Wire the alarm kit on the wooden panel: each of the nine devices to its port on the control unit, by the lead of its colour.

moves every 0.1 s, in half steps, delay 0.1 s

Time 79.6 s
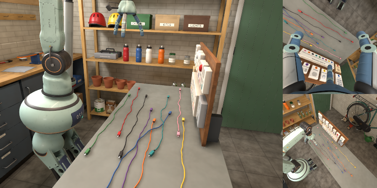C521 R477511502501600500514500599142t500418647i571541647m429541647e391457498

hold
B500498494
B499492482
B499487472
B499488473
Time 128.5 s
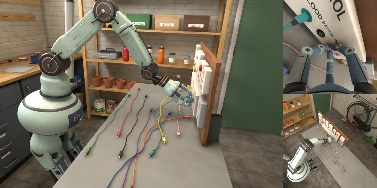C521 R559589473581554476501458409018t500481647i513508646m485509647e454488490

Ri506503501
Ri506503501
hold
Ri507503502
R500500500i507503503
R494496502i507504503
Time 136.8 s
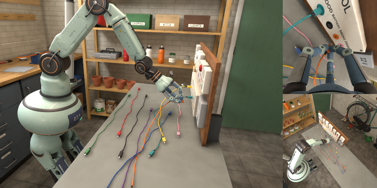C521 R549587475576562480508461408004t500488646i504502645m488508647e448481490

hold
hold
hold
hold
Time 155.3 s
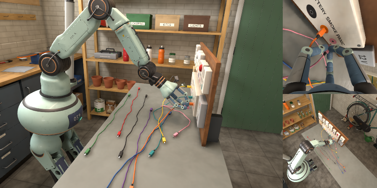C521 R554589462578558475501459409005t500487645i504501644m488507645e452485485

R510500497
R509500499
R509500499m505495497
Ri499499500m506495497
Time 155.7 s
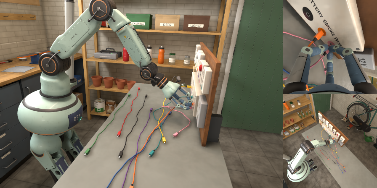C521 R556589462578558475501459409005t500487645i504502644m487507645e452486485

Rt500507496i498498499m507494496
Rt500508496i497498498m508494495
hold
Rt500509496i495497498m510493495
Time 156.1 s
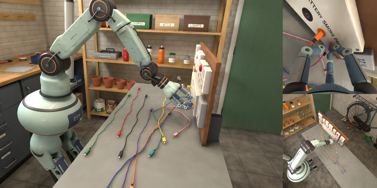C521 R556589462578558476501459409005t500487645i504502644m488507645e452486485

R508504497t500510495i493496496m511492494
R509506496t500511495m511491494
R514508495
R514508495
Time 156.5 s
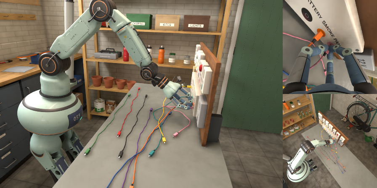C521 R557589461578557476501459409004t500487645i504501644m488507645e453487484

R514508495
Rt500511494i495497498m512492493
R509508496i497498499
hold
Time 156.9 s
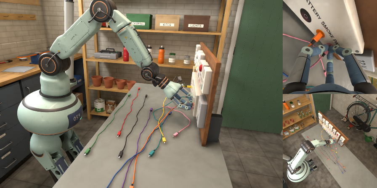C521 R557589461578557476501459409003t500487645i502500643m488507645e453487484

R508508497500500500500t500508496i498499499m509493495
R502508496497500492500t500502499i498499499m503497499
R498510497496498483500t500498500i500500499m499500500
R490510500493496476500t500496500i501501499m497501500
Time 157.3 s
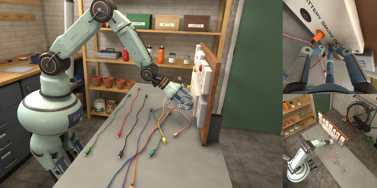C521 R557589461581553475500458409004t500487645i503501644m488508645e454488484

R484512502492494471500
R477512506492494469500i501501499m497500500
R473512507491494467500m500499500
R475512506491494467500t500501500
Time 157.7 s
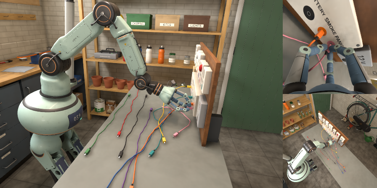C521 R554590462591534476494454412010t500484645i506503643m486509645e458494482

R481512504491494470500t500502501
R488508504494496482500
Ri499499500
hold
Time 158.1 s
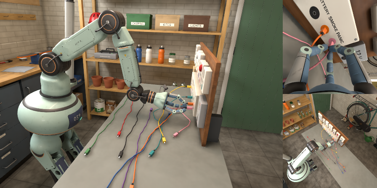C521 R551592463596517478489451414008t500486645i506503643m487508645e462500481

R500500500499500498500
hold
hold
R500504497t500503501i505504503m502499501
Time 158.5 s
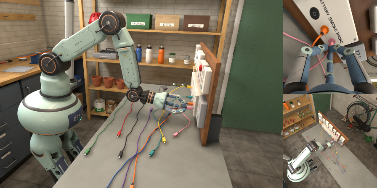C521 R550592463596516478488450414007t500486645i505502643m487508645e463500481

R499506496
Rt500503501m502499501
R500502497t500504500m503498500
Rt500505500i501501501m504498500
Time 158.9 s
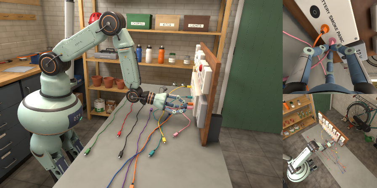C521 R550592462596516478489450414008t500489647i510506646m488507646e463501480

Rt500505500m504498500
Rt500499500m504498500
Rt500498500m504498500
Rt500505497i495496497m505497497
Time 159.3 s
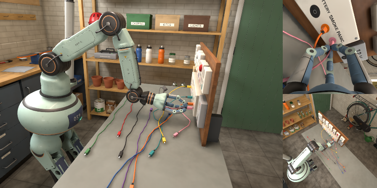C521 R550593462596516478488450414005t500491647i511507647m492505647e463501480

Rt500515493i485491490m514492490
Rt500519490i479488486m519489485
R500502500t500519489i477487484m521488484
hold
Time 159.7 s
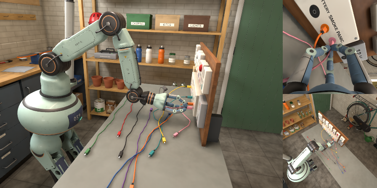C521 R550592462596515478488450414001t500494646i510507646m494505646e463501480

Rt500521486i473484479m524485479
R504502502t500523484i471482476m527483476
R505502504t500524483i469482474m528483474
R508504501
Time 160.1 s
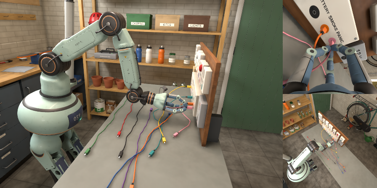C521 R551592462596515478488450414000t500495645i510507646m494505646e463501480

R512504499
R516504498
R518506497
R519508496
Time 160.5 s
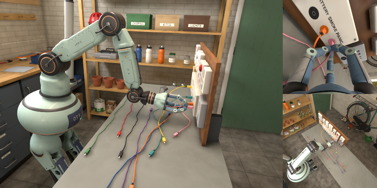C521 R551592462596514478488450414000t500495645i510507646m495505645e463501480

R519508496
R515506497
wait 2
R512506496t500520487i473483478m524484479
R509506499t500507494i485490489m511492490
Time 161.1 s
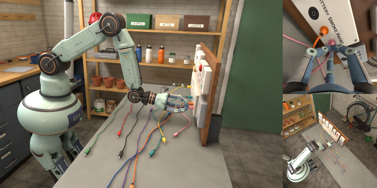C521 R552592462596514478488450414000t500495645i510507646m495505645e464502480

R506506498t500490500i502499498m494502499
R502504499t500485502i508503501m488506502
R494500502t500484502i509505502m486508503
R488496504t500487502i509505502
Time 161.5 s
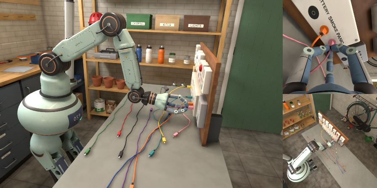C521 R552592462596515478488450414013t500485646i513508645m488507645e463501480

R483486504t500492501i503502501m496502501
R479474505t500495500
R471464508t500498500
R464456511t500502500
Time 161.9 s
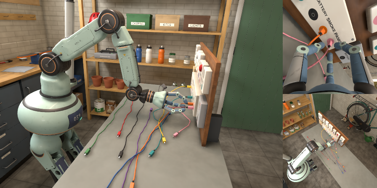C521 R548588463596516478488450414030t500474647i519511647m482511647e460495481

R455450520500494503500t500505500
R452450532498486504500
R447464557497476507500
R446478583494470509500
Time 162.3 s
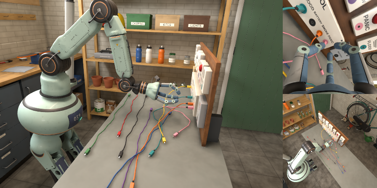C521 R538578469597518485496449414026t500478647i518511647m482511647e449483483

R447490599493464510500t500501500
R450496606492458513500
R451502608492454516500
R453504610492452516500
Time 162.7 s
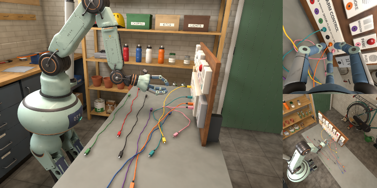C521 R526576491596526511524445420026t500480647i518511647m482511647e441476487

R454508611492450516500
R457510612492448516500
R457512609492448516500
R458512611492448516500
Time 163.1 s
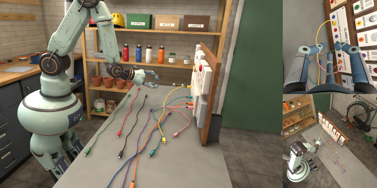C521 R515578517582539541557445439026t500480647i518511647m482511647e436472491

R460514609490450517500
R461516611490450517500
R459520612492450516500
R461526608492452516500
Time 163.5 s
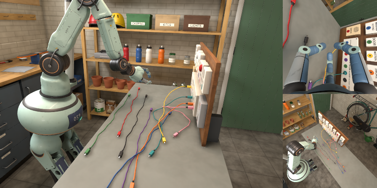C521 R505582541558551564580450468026t500480647i518511647m482511647e435471497

R464530604493456515500
R468534594494462512500
R471542580495468511500
R478546559496476508500
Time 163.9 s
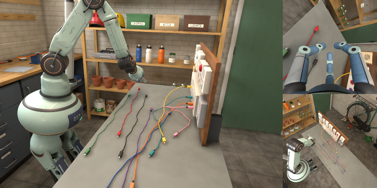C521 R497589563531559574590457497026t500480647i518511647m482511647e441476505

R488550535496480505500
R494550516498484504500
R498542504500492503500
R500532500500496503500
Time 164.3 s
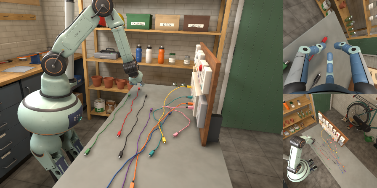C521 R494600570518562576591461510026t500480647i518511647m482511647e449483509

R500518500
hold
hold
hold
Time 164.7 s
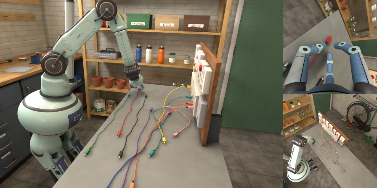C521 R494603570517563576592462511026t500480647i518511647m482511647e451485509

hold
R501502509
R501504519500496500500
R502506530502494499500
R503508535502492499500
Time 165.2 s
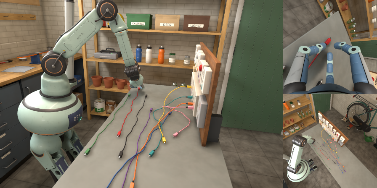C521 R494604574515562577591461513026t500480647i518511647m482511647e452486511

R503516532502490499500
R502522523502492499500
R502522513500494500500
R501518504
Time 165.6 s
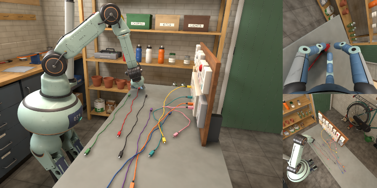C521 R494608579511562578590461519026t500480647i518511647m482511647e455491514

R500510500
hold
hold
Rt500499500
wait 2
R500502503t500505500i495497500m504497500
R500504503
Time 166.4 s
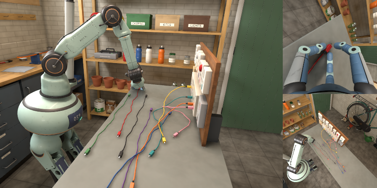C521 R494609579510562578590461519025t500480646i518511647m482511647e456492515

Ri495497499m504497500
R501504502t500505500i494497499m504497500
R500506500i495497499m504497500
Rt500499500m500499500
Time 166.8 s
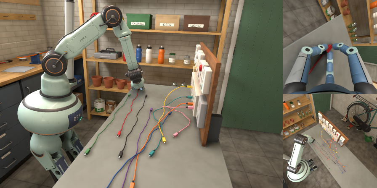C521 R494610580510562578590461519012t500487646i512507647m487508647e456492515

Ri496498500
R501504502i496498500m499499499
hold
Ri496497500
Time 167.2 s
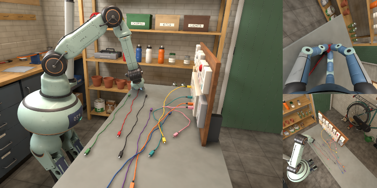C521 R494610580510562578590461519009t500487646i508505647m488509647e456492515

Rt500499500i499499499m501498499
Rt500502499i496497497m505495497
Rt500506498i492496494m509493495
Rt500507497i491495494m510492494
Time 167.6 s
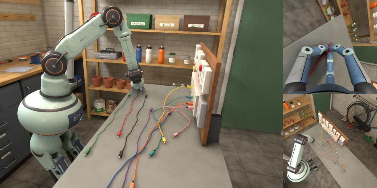C521 R494610580510562578590461519006t500487645i505503645m488508646e456493515

hold
Rm509493495
R500504500500500500500i493496496
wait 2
R500488500
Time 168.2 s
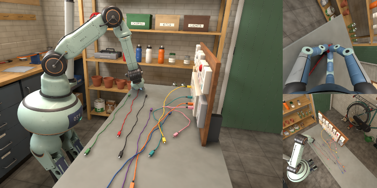C521 R494610580510561578590460519005t500487645i505503645m489508646e457493515

R500470500500502500500
R502452499500510500500t500505497i497498498m507494496
R504444495500520500500t500504498i499499500m506495497
R517436483499530498500
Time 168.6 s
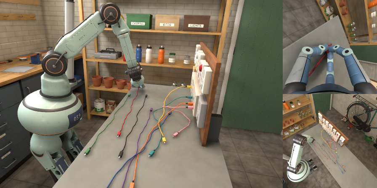C521 R495602579515561578591461514004t500487645i503502644m489508646e450485513

R535436470499536498500t500505498i499500500m506494497
R550446457500542500500
R557460450500546500500
R559468448500548500500
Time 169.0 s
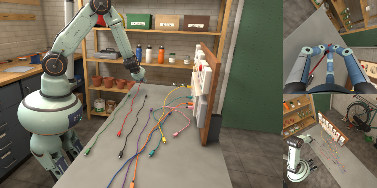C521 R504590572536561570591460488005t500487646i504502645m489508646e441476509

R557474450498550501500t500506497i497498498m507493495
R557480452497548500500t500507496m508492494
R557484452499548498500t500508496i496498497m509492494
R554488455499546498500
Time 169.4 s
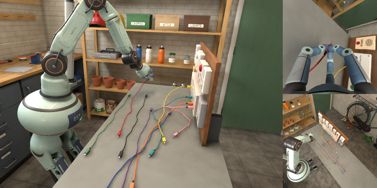C521 R517584560559562553581461456004t500487645i503502645m489508646e437473508

R552490459499542498500i497498498
R547492462500538500500
R545494463500538500500
R545494466497536500500
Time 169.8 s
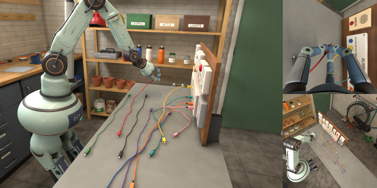C521 R528582551572562533564461433004t500487645i503502644m489508646e437474509

R546496468497534500500
R546496468499534498500
R549498465499534498500t500507497i499499500m507492495
R553502465499534498500t500508496i498498499m508491494
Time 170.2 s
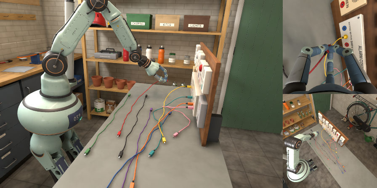C521 R538581543578562513544461420004t500487645i503502644m489508646e440476511

R558506464500536500500
R562510463500538500500
R565516467500536500500
R559524476497530500500
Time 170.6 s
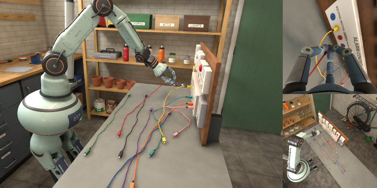C521 R551583535578562492522461411004t500487645i504502645m489507646e448484514

R550528484499522498500
R537524491500512500500
R525516494i499500499m507492495
R513508498t500506497i500501500m505492496
